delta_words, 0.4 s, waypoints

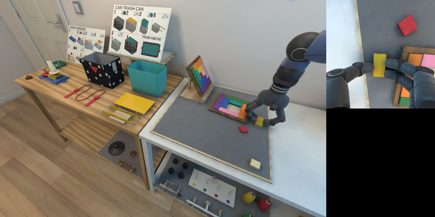R 469 511 486, 0 100 0, -83 0 55, 24, tips 0 -27 159, 15 20 160, -15 20 160. Base. Camera 530, 0 66 75, 100 1 0

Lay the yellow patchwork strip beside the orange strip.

R left 1 up 13 away 1 close 15t500505498i500498499m500498499 B500500500
